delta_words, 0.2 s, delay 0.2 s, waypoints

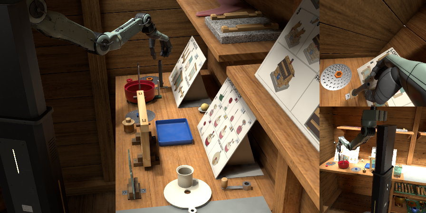R -38 748 2170, -1 100 0, 70 0 71, 45, tips 19 24 148, 27 88 150, 6 88 150, -16 89 146. Base. Camera 954, -2 44 90, 100 4 0

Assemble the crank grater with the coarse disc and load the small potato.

R down 12 tipaway 0 close 4t500503500i500498500m500496500r500496500
